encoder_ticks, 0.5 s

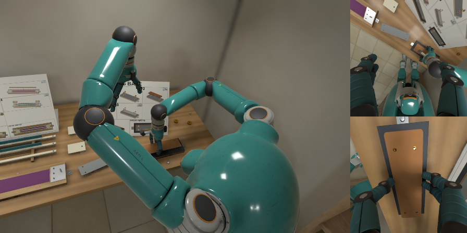R joints 82 48 -77 108 -101 83 -70, 412 -105 846, -1 -2 -100, 85 -52 0, 56, tips 0 -38 146, 12 34 146, -12 35 146. L joints 119 37 -66 70 -73 108 -26, 486 25 1182, 0 0 -100, 0 -100 0, 126, tips 0 75 145, 12 -74 147, -12 -74 147. Torso joints 470. Base. Camera -6 478 1700, 38 -65 -66, -79 -60 14
2982,2591,1174,3282,901,2993,1251,56,0,-38,146,12,34,146,-12,35,146,3404,2465,1296,2848,1212,3282,1755,126,0,75,145,12,-74,147,-12,-74,147,470,0,0,2048

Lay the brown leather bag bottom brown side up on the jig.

2978,2589,1171,3279,895,2989,1250,41,0,-31,145,12,29,146,-12,29,146,3404,2465,1296,2848,1212,3281,1755,126,0,75,145,12,-74,147,-12,-74,147,470,0,0,2048
